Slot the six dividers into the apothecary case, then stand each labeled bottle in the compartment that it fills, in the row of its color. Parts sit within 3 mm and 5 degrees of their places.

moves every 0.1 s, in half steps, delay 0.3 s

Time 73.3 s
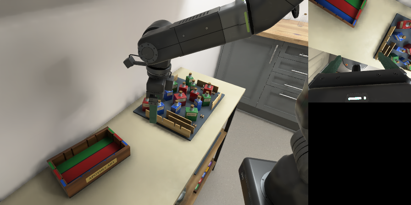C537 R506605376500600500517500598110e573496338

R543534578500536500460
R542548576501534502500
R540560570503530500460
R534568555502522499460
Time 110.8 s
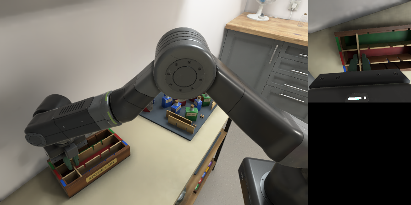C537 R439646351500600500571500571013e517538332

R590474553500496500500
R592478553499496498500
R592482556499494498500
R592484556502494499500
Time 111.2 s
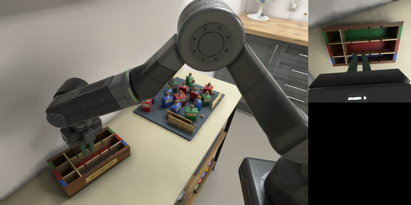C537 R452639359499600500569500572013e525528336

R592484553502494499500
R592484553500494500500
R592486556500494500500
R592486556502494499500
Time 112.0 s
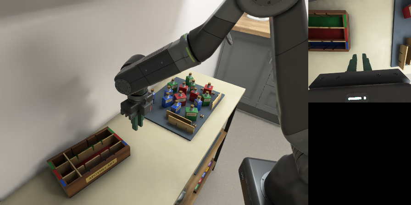C537 R492632383499600500563500578016e549509347

R591492554502496499500
R590494553502496499500
R583498548502496499500
R573506540
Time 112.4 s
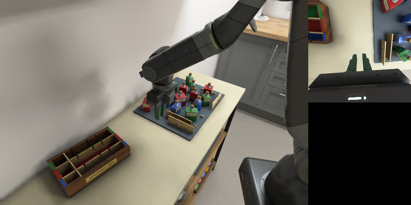C537 R514629397500600500559500581016e562503354

R557514532500498500500
R541518522
R521518512
R508516504
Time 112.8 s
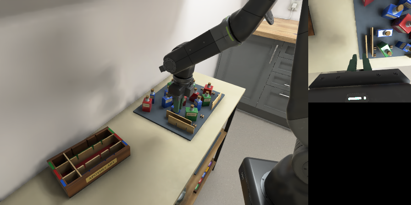C537 R529630406499600500557500582016e567502357

R502510499
hold
hold
hold
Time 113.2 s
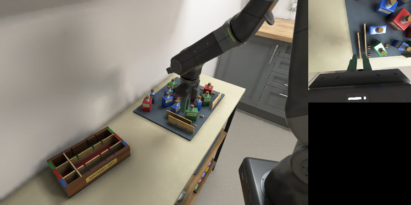C537 R535634410499600500557500582016e567503361

hold
hold
R500500497
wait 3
R505512496
R506526495
R505542496
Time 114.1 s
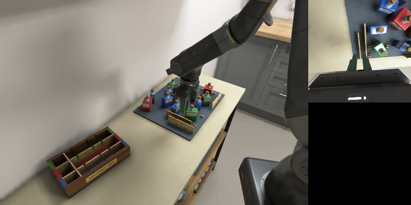C537 R535634409500600500557500582016e567504361

R502552499
R502552499
R500542497
R500528497
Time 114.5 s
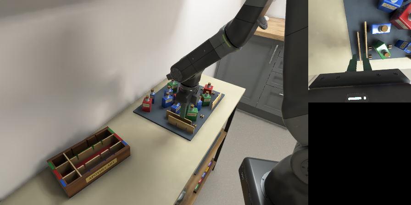C537 R535641409500600500557500582016e564506364

R502516499
R503506498
hold
R500498497
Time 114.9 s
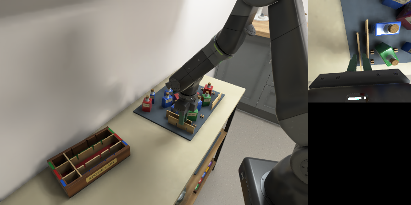C537 R535650409500600500557500582016e558511369

R500498497500500500484
hold
R502498499
hold
hold
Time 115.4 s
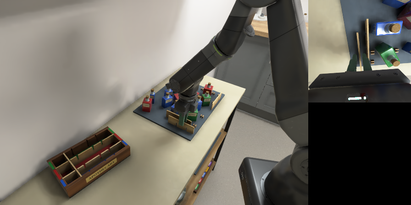C537 R535650409500600500557500582016e558511369

hold
hold
hold
R502484499
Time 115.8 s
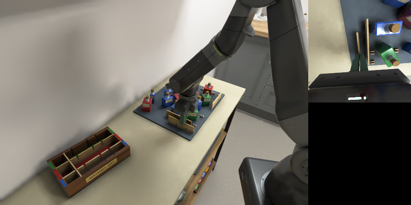C537 R535650409500600500557500582003e558511369

R499466498
R488452491
R476448481
R452454469
R429464458500502500500
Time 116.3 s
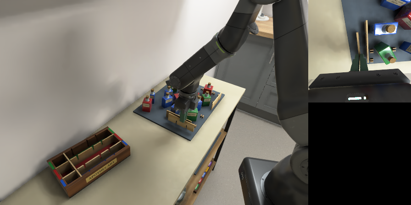C537 R534644409500600500557500582003e561508366

R414474449500504500500
R410480447500506500500
R409486446500506500500
R409488446500506500500
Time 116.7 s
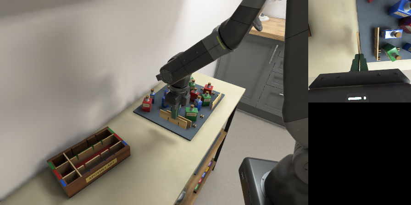C537 R523637402500600500558500582003e561506359

R411490444498506501500
R412492446498506501500
R410494447500506503500
R409494446500506503500
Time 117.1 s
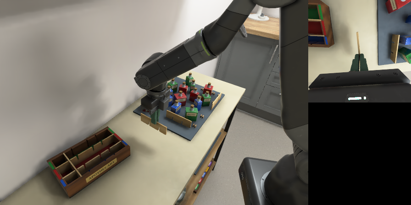C537 R500634389501600500562499578003e551508350

R409492446500506500500
R410492447500506500500
R410494447498506501500
R410496447500506503500
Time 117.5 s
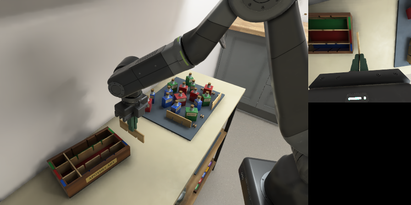C537 R480632377501600500566499576003e542513344

R410498447
R413500448500504500500
R422506453498504501500
R433510460
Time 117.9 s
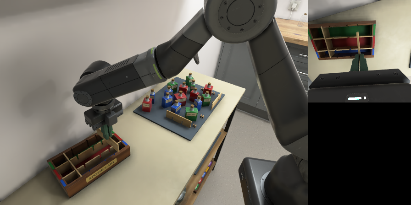C537 R463632367500600500569500573003e534519340

R450516470501502502500
R466522478
R483522488
R495516496498500501500
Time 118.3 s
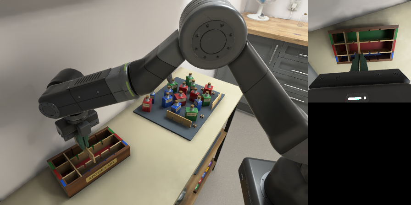C537 R445634357500600500570499571003e523530334

hold
R503502500
R503500500
hold
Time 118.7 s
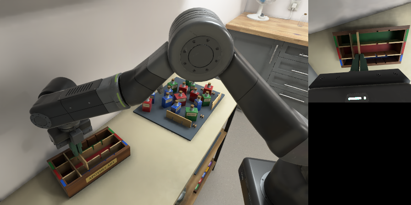C537 R442638355500600500570500571003e520534334

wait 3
R504498502
hold
hold
R500498500
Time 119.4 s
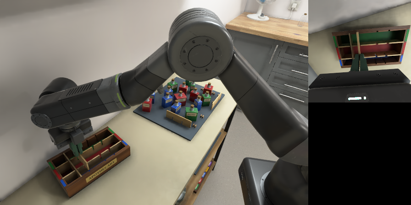C537 R443638355500600500570500571003e520534334

hold
R503496498
R505494496
R505496496
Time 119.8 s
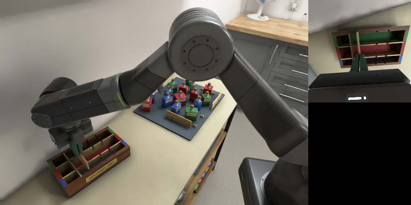C537 R442638355500600500570500571003e520534334

R503500498
R502502499
R502504499
R502504499
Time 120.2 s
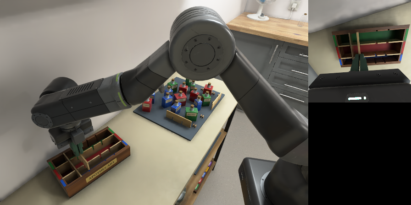C537 R443638355500600500570500571003e521533334

R502504499
R503502500
hold
hold
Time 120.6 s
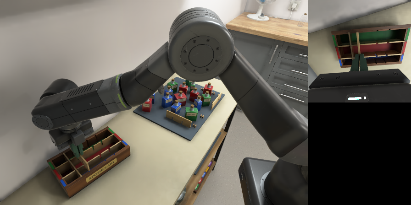C537 R443639355500600500570500571003e520534333

hold
R502514499
R502530499
R503536500
R501534502
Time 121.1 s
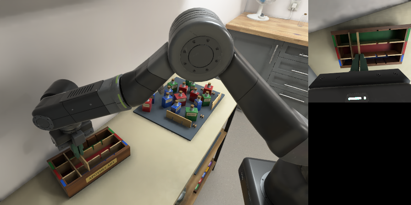C537 R443639355500600500570500571003e520534333

R501524502
R502516499500500500510
hold
R502502499
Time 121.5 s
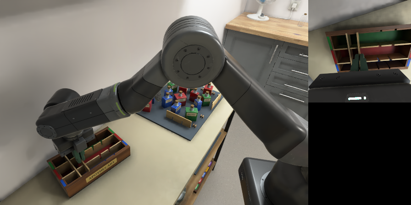C537 R443647355500600500570500571003e518537334

hold
hold
hold
hold
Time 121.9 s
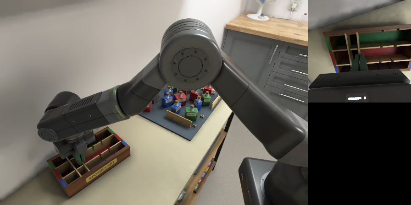C537 R443649355500600500570500571013e517538334

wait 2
R504482502
R509464506
R527456520500496500500
R551456534500490500500
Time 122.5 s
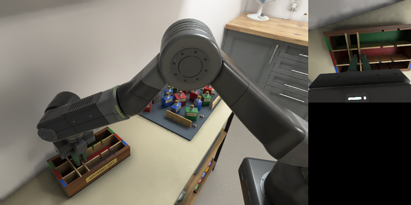C537 R443649355500600500570500571013e517538334

R570462550500484500500
R582470559500480500503
R588480564500476500500
R590484563500472500500
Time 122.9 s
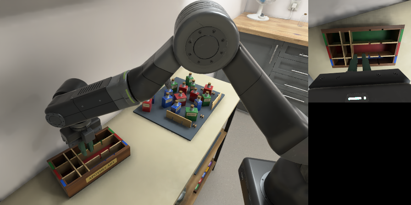C537 R453639362500600500565500576013e525528337

R591488562502470499500
R590488563502470499500
R590490563500468500500
R590492563500466500500
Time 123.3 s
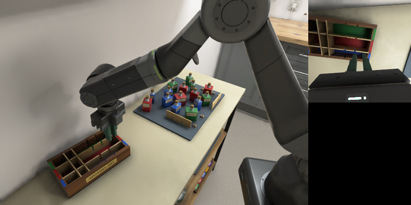C537 R469636374499600500551500586016e534520342

R590492563502464499500
R590490563502464499500
R588492561502464499500
R587492560502462499500
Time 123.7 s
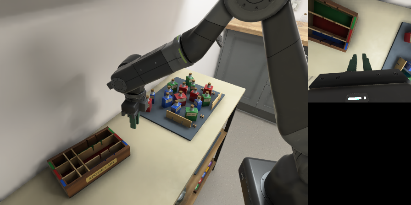C537 R489634388499600500528500596016e544513349

R586492558502462499500
R584492559500464500500
R584492559500464500500
R586492558502462499500
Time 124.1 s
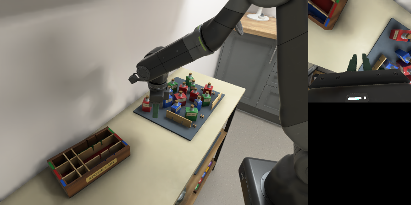C537 R508632401499600500500500600016e554508356

R587490560502462499500
R587490560502464499500
R588492561502464499500
R588492561502464499500
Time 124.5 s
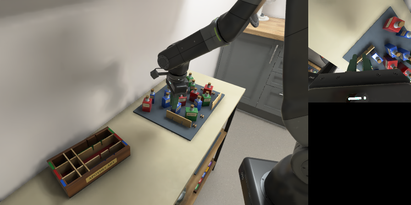C537 R526631415499600500472500596016e563506362

R590492563500464497500
R590492563502466499500
R588492561500468500500
R588494561500470500500
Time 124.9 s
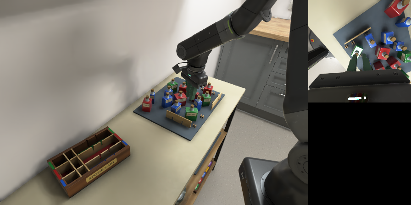C537 R545629429499600500448500585016e572505369

R588498561502472499500
R588500561502474499500
R581504554502478499500
R569508548502484499500
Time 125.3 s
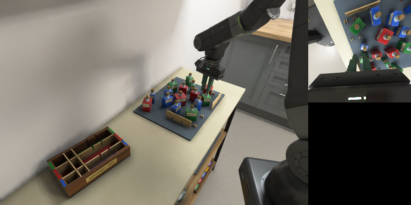C537 R567628444499600500427500569016e582506378

R553514538502488499500
R539522526500492500500
R521522514
R508518504
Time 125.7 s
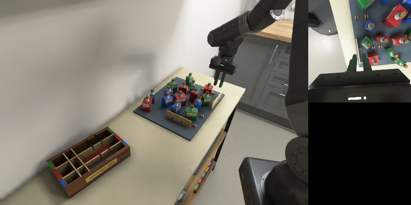C537 R581630455500600500419500559016e587509385

R502508499502500499500
hold
hold
hold
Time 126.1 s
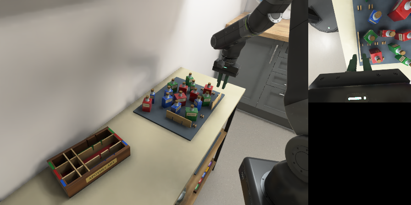C537 R585634457499600500418500557016e588512390

hold
R498500497
R496500495
hold
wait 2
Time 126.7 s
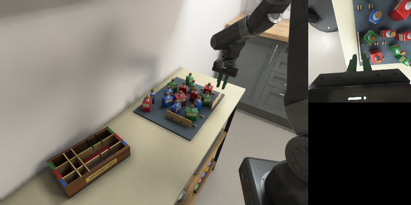C537 R585634457500600500418500557016e588512390

R502512499
R502530499
R502548499
R500558497
R500556497
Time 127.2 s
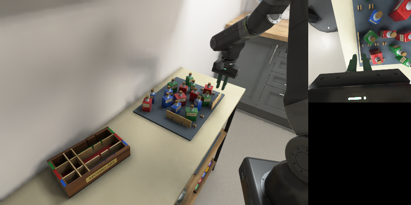C537 R585636457500600500418500557016e588512390

R499544498
R499530498
R500518497
R502508499
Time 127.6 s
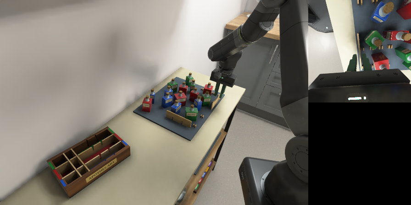C537 R585648457500600500418500557016e586518397

hold
hold
R499498498500500500484
hold
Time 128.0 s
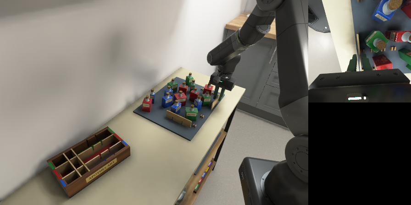C537 R585652457500600500418500557016e585521400

hold
hold
hold
hold
hold
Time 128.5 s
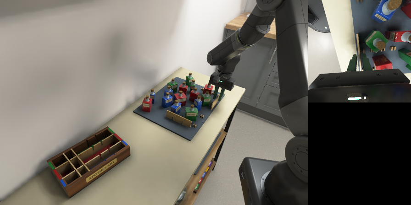C537 R585652457500600500418500557007e585521400

hold
R500482497
R500462497
R495436494
R486418488500502500500
R466412475500508500500
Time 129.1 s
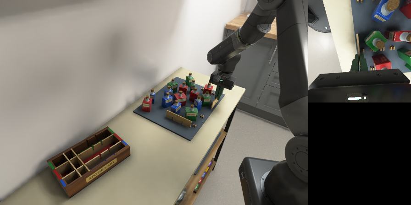C537 R585649457500600500418500557003e585520399

R447420462499512498500
R429438448499518498500
R418458441500524500500
R412476439500528500500
